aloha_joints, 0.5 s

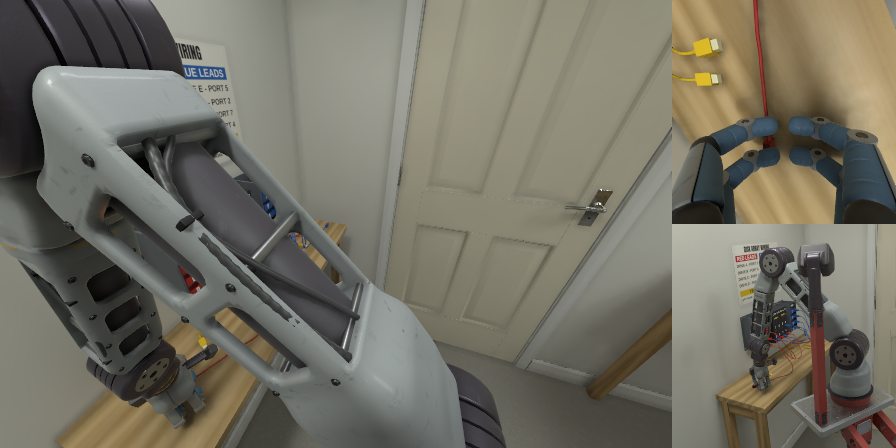R joints -34 35 131 -81 12 -68, 687 213 830, 29 -5 -96, -96 -4 -29, 10, tips 19 -13 131, 18 12 131, -18 13 131, -18 -12 130. Torso joints 419. Base. Camera 276 132 1414, 65 -56 -51, -65 -76 0
[-0.593, 0.604, 2.289, -1.421, 0.211, -1.184, 0.08, 0.019, -0.013, 0.131, 0.018, 0.012, 0.131, -0.018, 0.013, 0.131, -0.018, -0.012, 0.130, 0.419, 0.000, 0.000, 0.000]

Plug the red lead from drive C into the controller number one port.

[-0.584, 0.608, 2.272, -1.370, 0.212, -1.245, 0.08, 0.019, -0.013, 0.131, 0.018, 0.013, 0.131, -0.018, 0.013, 0.131, -0.018, -0.013, 0.131, 0.419, 0.000, 0.000, 0.000]
